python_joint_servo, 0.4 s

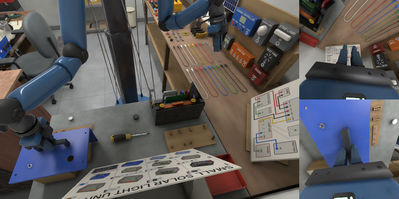R joints 50 21 79 0 -100 -115, 389 -584 176, 0 0 -100, -91 42 0, 18. L joints 10 -1 131 0 -108 0, 455 282 317, 37 7 -93, -17 99 0, 16. Torso joints 845. Base. Camera 811 -401 726, -53 37 -76, 58 81 -1
right.servo_j([0.874, 0.359, 1.381, 0.000, -1.743, -2.013])
right.gripper.move(0.018)
left.servo_j([0.174, -0.016, 2.295, 0.000, -1.891, -0.001])
left.gripper.move(0.016)
torso.move(0.845)
base.move(0.000, 0.000, 0.000)

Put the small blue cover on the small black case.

right.servo_j([0.871, 0.341, 1.464, 0.000, -1.806, -2.009])
right.gripper.move(0.000)
left.servo_j([0.179, -0.018, 2.296, 0.003, -1.891, -0.005])
